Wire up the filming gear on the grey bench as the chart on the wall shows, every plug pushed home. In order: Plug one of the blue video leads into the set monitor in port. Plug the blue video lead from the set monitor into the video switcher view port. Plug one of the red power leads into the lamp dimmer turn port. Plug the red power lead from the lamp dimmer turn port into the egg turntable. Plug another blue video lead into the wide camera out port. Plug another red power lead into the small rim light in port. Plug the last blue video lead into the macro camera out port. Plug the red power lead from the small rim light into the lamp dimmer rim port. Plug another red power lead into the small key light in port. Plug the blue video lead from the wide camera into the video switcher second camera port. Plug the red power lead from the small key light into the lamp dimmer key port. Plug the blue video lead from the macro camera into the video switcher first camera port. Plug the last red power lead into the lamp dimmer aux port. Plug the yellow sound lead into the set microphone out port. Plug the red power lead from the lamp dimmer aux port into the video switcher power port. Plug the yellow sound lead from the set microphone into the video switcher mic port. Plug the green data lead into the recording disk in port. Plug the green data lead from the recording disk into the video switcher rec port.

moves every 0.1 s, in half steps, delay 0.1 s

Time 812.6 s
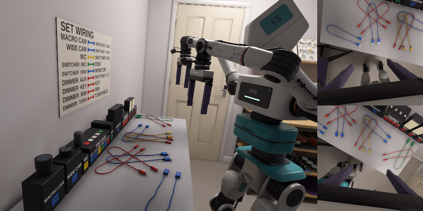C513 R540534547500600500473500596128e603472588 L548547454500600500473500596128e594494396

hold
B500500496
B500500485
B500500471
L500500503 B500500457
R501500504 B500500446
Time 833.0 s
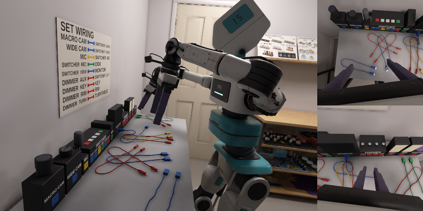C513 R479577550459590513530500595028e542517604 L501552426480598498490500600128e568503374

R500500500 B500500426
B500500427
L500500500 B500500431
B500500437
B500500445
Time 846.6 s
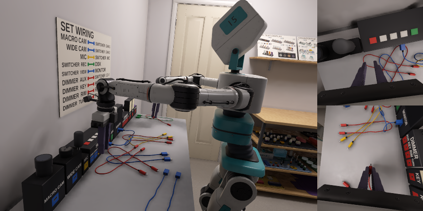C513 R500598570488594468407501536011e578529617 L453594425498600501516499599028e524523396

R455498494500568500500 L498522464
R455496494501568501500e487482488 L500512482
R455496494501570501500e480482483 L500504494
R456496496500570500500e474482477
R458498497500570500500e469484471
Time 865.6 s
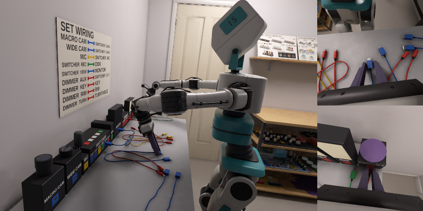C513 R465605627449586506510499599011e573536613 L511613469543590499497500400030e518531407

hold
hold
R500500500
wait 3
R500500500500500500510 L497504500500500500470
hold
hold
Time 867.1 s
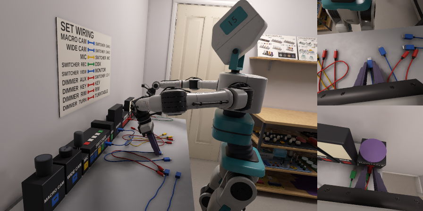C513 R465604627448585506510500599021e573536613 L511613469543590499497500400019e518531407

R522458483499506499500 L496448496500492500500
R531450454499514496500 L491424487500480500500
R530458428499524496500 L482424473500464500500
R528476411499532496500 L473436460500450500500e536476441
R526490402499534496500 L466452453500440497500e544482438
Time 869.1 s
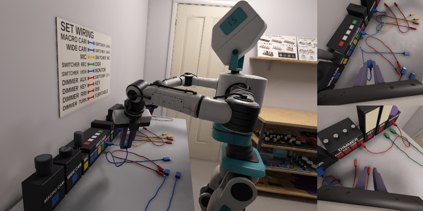C513 R487597554474590534579499561021e553527587 L476584422482591538590500543019e558527368

L459526435499432501500
L462528435499432501500
L462534435500432500500
L459538435500434500500
L453544450500446500500e468494512
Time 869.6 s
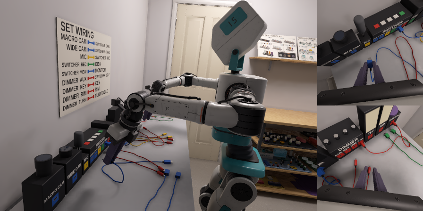C513 R487597554474590534579500561021e553527587 L464591404462591519546500589019e561528367

L447550470500464500500e452492521
L450546486499480501500e450496522
L465536496499492501500e462502517
L480520502e478502509
Le491500502
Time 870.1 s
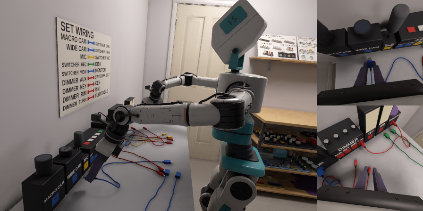C513 R487597554474590534579500561021e553527587 L451604395458591504510500599019e550527372

hold
hold
R500502500 L499500501
R500510500 L487500501501500504500
R500522500500502500500 L476500500501500507500
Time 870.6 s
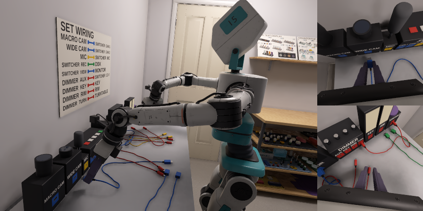C513 R487597554474590534579500561021e553527587 L449604395457590504511500599019e549527373

R500534500 L476500500
R500544500 L480500502
R500546500 L484500503
R500544500 L486500502
R500534500 L487500501
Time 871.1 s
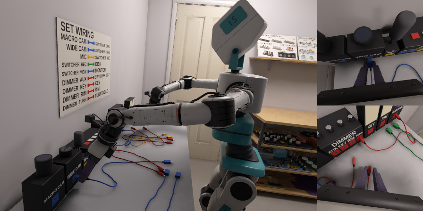C513 R487608553475591534580500560021e553532586 L444605395455589505511500599019e546528375

R500526500e499506496 L483498502
R500518500 L476496503
R499514501 L467496505
L470498505
L480498504
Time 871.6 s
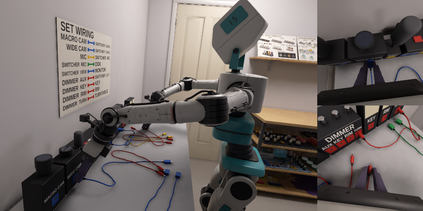C513 R488613554474590534580500560021e553535585 L441605395457590504510500599019e542527378

R499504499 L491498502
L503498500501500507500
L504498502
R499504501
L503498503
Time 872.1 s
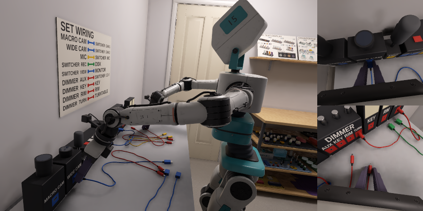C513 R488613554475590534580499560021e553535585 L441605395455589504510500600019e543528376

hold
L500500500500500500500
hold
hold
hold
R499504501500500500479 L500500500500500500510
L500500500500500500509
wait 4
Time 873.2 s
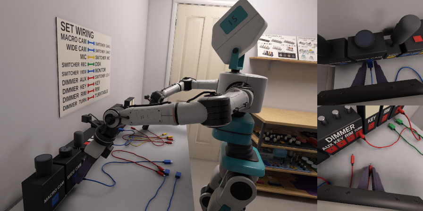C513 R487613553474590534580500560012e553535585 L441605395455589504510500600028e543528376

L501498501
R501490501 L507486499
R500474503 L516470500500502500500
R496448514500494500500 L536458508501514499500
R495430531500484500500 L560452516500528497500
R491440556500472500500 L576464523500540497500
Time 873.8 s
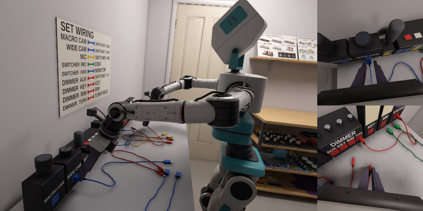C513 R487605556473590533577500563012e554532587 L447598396456589508517500599028e548527373

R487466579499462499500e545474578 L584480532499552496500
R486484590499458499500e553484581 L588492537499558496500
R484492591500456500500e558494574 L590494535499558496500
R486494590500456500500e558498566 L591496534499558496500
R486494590500456500500e556500557 L591498534499558496500
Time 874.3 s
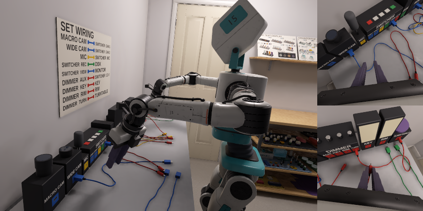C513 R483598578464591521549500587012e566526607 L471593405466591526562501579028e564527366

R484496591501456501500e552504547 L591498534496558496500
R482500588501456501500e542508535 L593498533496558496500e534512494
R469516573500464500500e516512512 L592496531497560497500
R454534551500476500500 L593496530497560497500
R456536526503488500500 L592498528497558497500
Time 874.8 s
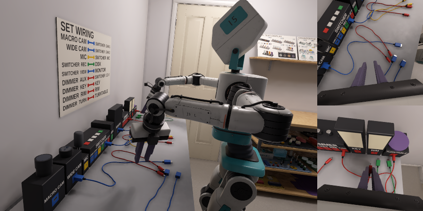C513 R477599600459591505514501599012e577528617 L496592413485592536594501535028e575529363

R468528509 L592498528497558497500
R484514500 L593498530497558497500
L595500529496556498500
L588510527496546498500
R500500500 L578522522499532499500
